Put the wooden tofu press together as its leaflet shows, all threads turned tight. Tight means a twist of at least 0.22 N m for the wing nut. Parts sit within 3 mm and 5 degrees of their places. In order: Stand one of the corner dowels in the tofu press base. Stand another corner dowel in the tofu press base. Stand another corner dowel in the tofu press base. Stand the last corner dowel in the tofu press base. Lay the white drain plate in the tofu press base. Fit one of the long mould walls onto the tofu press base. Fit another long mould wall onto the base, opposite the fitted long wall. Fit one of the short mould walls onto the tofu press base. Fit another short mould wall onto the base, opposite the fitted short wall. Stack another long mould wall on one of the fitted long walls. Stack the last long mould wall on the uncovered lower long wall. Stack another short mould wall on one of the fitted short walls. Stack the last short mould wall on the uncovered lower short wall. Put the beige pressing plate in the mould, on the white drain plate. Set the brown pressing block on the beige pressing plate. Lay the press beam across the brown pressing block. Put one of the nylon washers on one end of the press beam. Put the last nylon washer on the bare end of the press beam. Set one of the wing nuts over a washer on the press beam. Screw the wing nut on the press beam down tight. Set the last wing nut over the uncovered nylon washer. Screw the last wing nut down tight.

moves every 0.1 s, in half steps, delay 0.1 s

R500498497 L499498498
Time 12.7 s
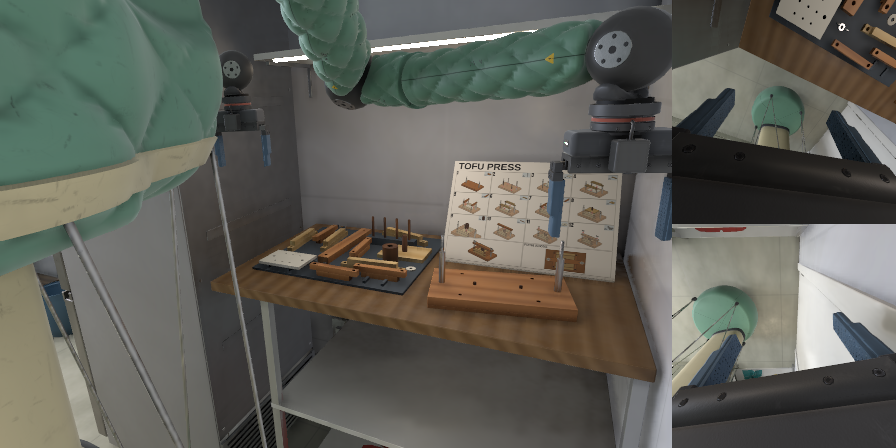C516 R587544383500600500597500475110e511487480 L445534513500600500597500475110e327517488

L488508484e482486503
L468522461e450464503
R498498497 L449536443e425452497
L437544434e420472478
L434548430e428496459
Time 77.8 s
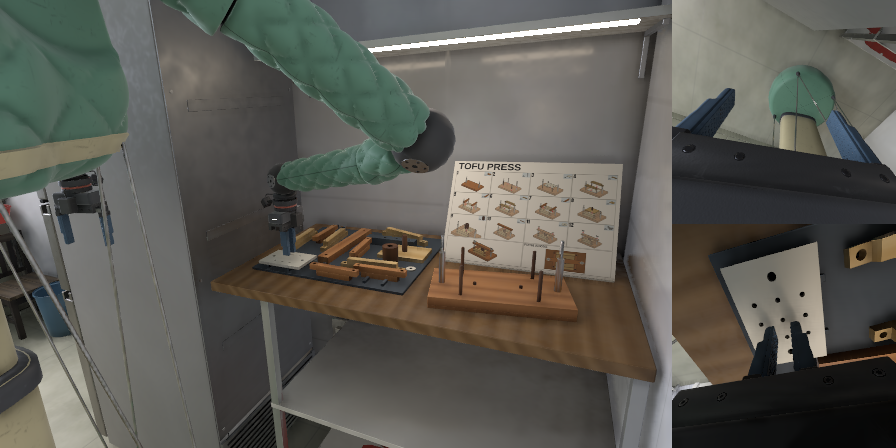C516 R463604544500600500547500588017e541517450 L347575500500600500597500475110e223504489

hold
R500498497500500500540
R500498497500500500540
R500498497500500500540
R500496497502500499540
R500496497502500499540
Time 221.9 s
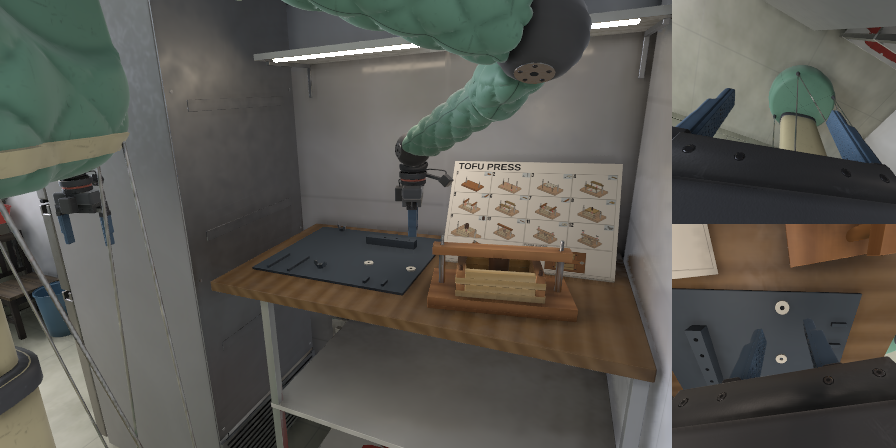C516 R548587521500600500478500403045e571482407 L347575500500600500597500475110e223504489

R496562501
R496560498
R498556497
R497544500
R499520498
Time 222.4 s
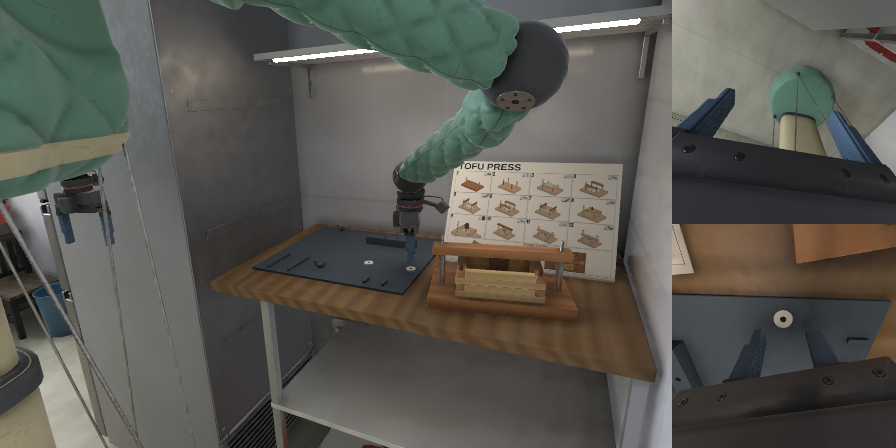C516 R547604522500600500478500402045e567490411 L348575500500600500597500475110e223504489

hold
hold
hold
R499496498500500500492
hold
hold
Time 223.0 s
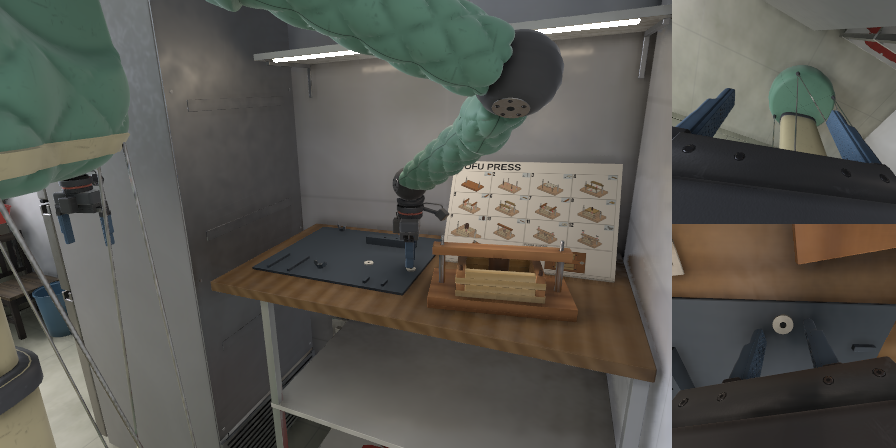C516 R547607522500600500478500402044e567492412 L348575500500600500597500475110e223504489

R497496500
R497504500
R499520498
R500524497
R499512498
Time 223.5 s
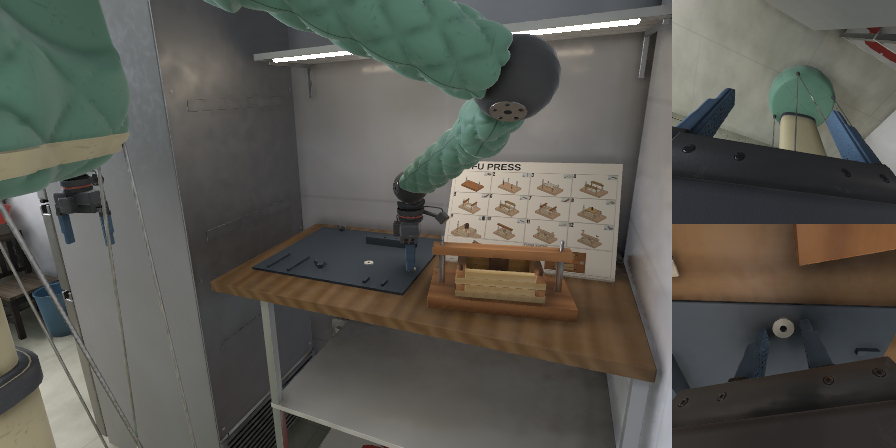C516 R547611522500600500478500402037e566494413 L348575500500600500597500475110e223504489

hold
hold
R499496498500500500463
hold
hold
hold
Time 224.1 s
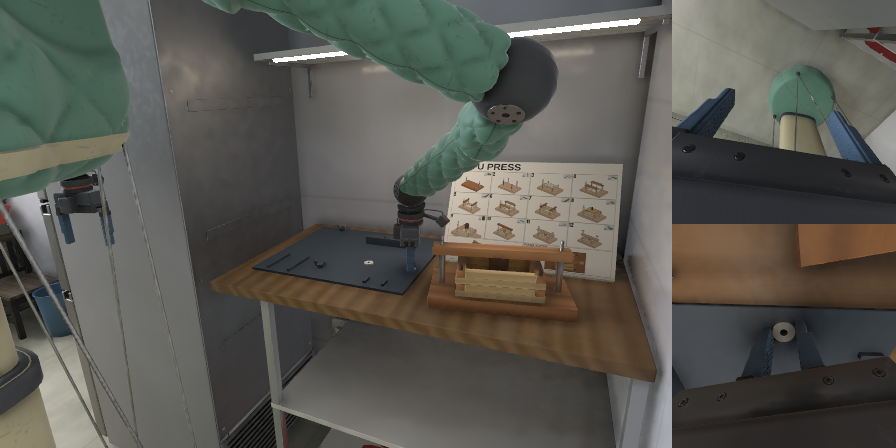C516 R547611522500600500478500402025e566494413 L348575500500600500597500475110e223504489

R500492497
R501470489
R506446478502502499500
R512426460502504499500e523450465
R519418445500504500500e526438455
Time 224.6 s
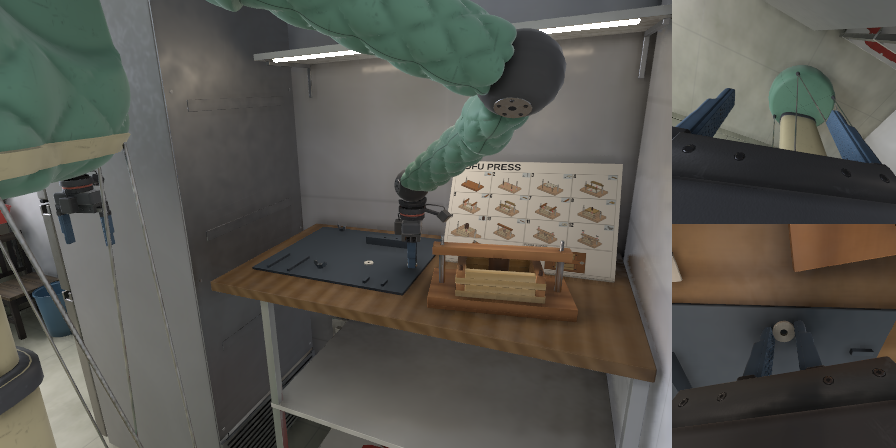C516 R548606520500600500477500403025e568491410 L348575500500600500597500475110e223504490

R521414441498504501500
R521412441498504501500
R522414443498504501500
R523412442500504500500
R521414441500504500500
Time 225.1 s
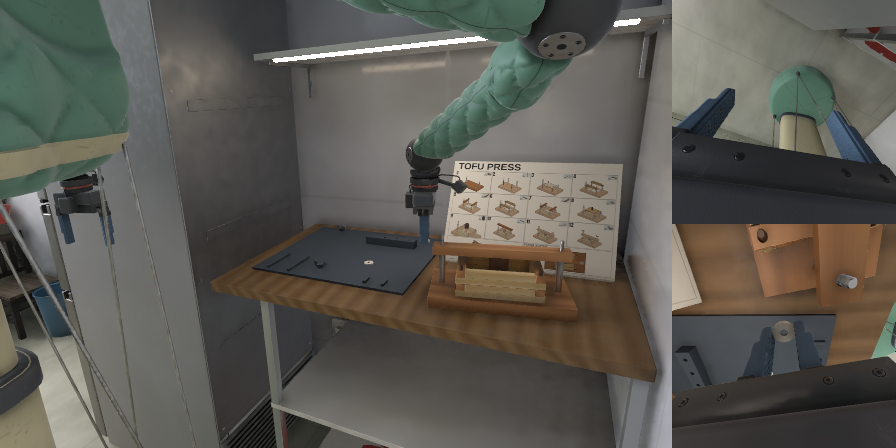C516 R554584506500600500474500403025e574472394 L348575500500600500597500475110e223504489

R521420441498504501500
R520438444498504501500
R518464451
R509500468500502500500
R501526489
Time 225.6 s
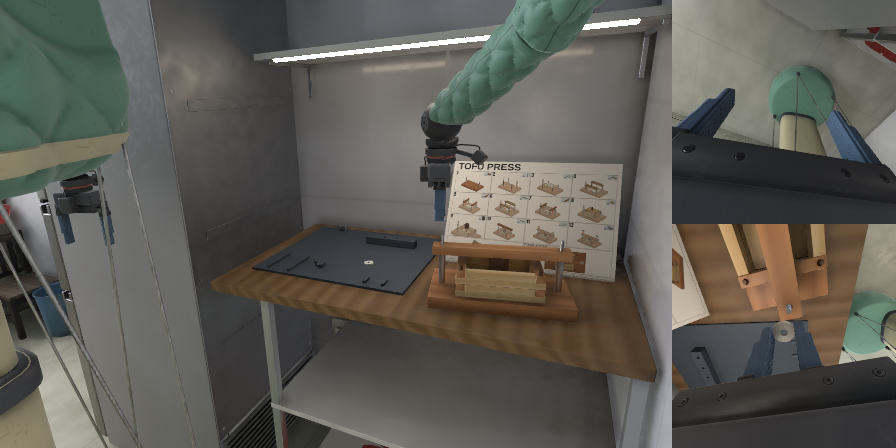C516 R560567491500600500471500404025e576454380 L347575500500600500597500475110e223504489

R499540498
R500536500
R498520497
hold
hold
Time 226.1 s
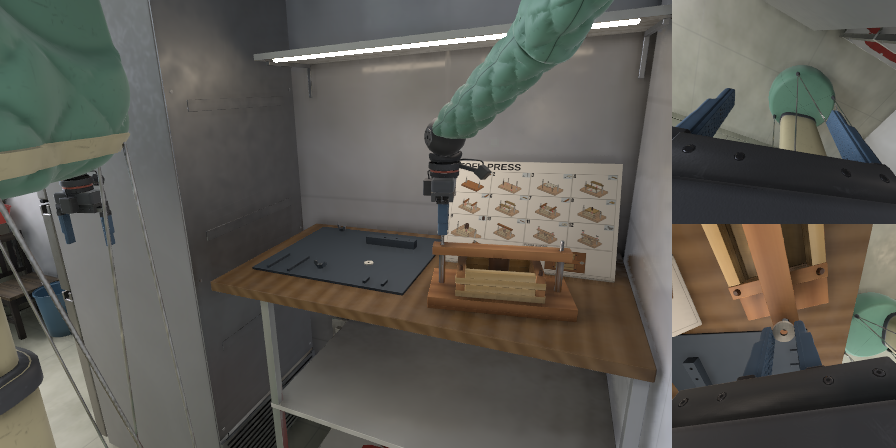C516 R561575490500600500470500405025e576457381 L348575500500600500597500475110e223504490

R496496498
hold
hold
R500498500
R498498501
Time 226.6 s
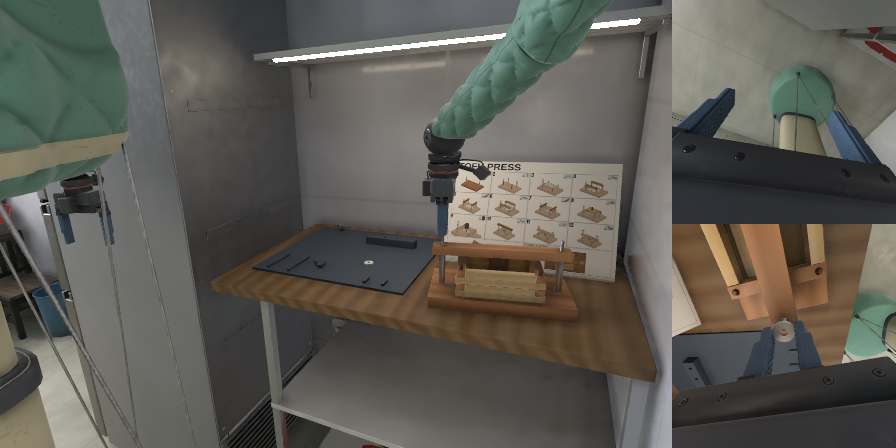C516 R560575490500600500470500405025e576457381 L347575500500600500597500475110e223504489

hold
hold
hold
R498500497
R498502497
hold
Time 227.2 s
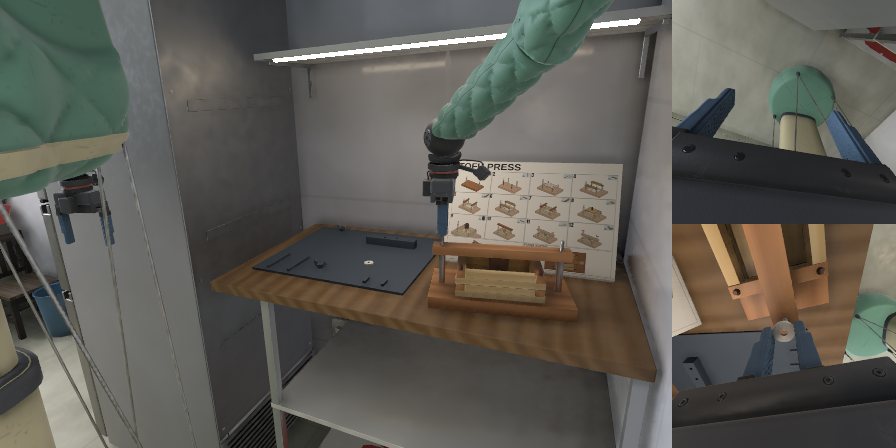C516 R560576490500600500470500405025e576458381 L348575500500600500597500475110e223504489

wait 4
R498496497
hold
hold
hold
R499496498500500503500
R497498500
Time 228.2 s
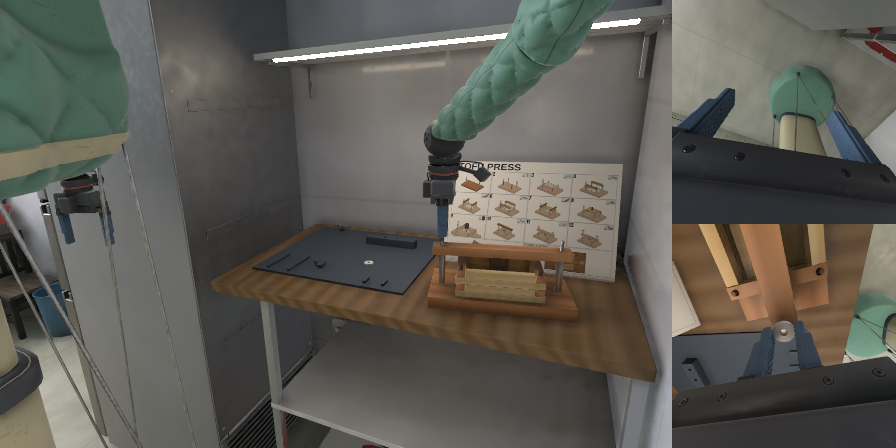C516 R560576490500600500470500405025e576458381 L348575500500600500597500475110e223504489

R497502500
R497508500
R499516498
R498524497
R496520498
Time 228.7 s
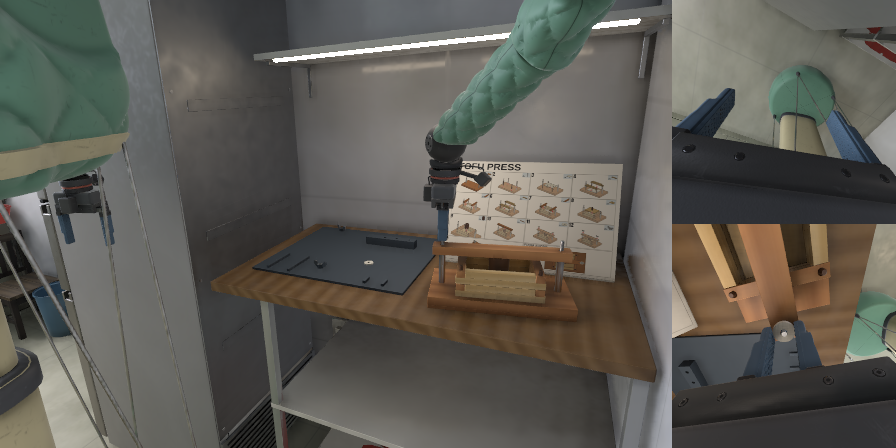C516 R561579490498600500470499405025e576459382 L348575500500600500597500475110e223504489

R497510500
R499502498
hold
hold
R499498498500500500513
hold
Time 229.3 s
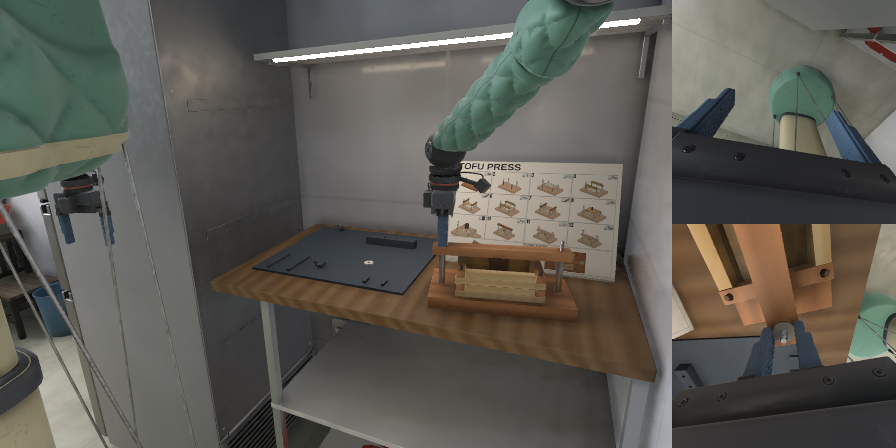C516 R560582490498600500470500405025e575461383 L347575500500600500597500475110e223504489

hold
hold
hold
hold
R496482498
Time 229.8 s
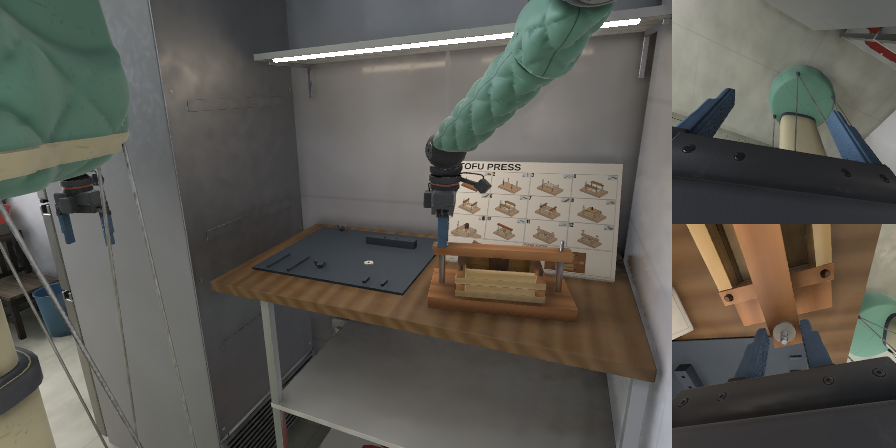C516 R561582490498600500470499405038e575461383 L348575500500600500597500475110e223504489

R496456498
R494434502
R487426510
R473446528500498500500
R456490548e500540546
